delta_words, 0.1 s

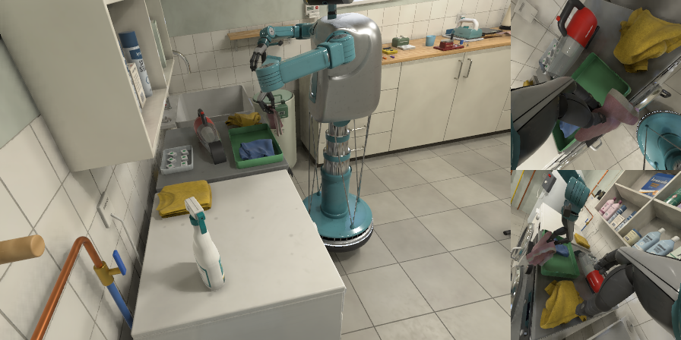R -27 435 1702, -15 95 -28, -46 -32 -83, 78, tips 15 0 125, 21 93 125, 4 93 125. L 22 567 1426, 38 92 0, 91 -38 16, 0, tips 15 -38 125, 21 -51 126, 5 -49 126. Base. Camera 1555, -6 53 84, 99 10 0

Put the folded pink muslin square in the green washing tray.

R right 0 close 1t500501500i500500500m500500500 L left 13 down 11 near 3 tipright 3t501482493i499515494m500507496
